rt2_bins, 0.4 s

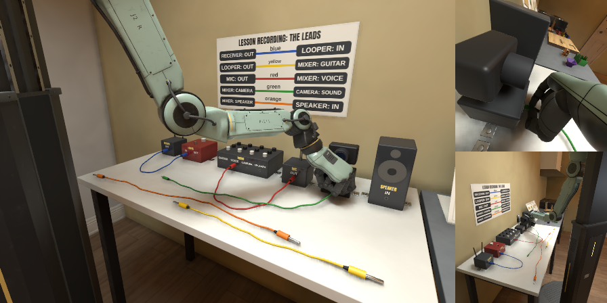R 684 56 22, 18 23 -96, 57 -81 -9, 0, tips 20 45 128, 25 68 131, 8 54 76, -14 52 67. Base. Camera 218 -553 375, 19 94 -30, 98 -20 -1

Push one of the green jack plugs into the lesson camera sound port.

0 129 130 128 128 128 128 255 128 128 128 128 128 128 128 128 128 128 128 128 128 128 128
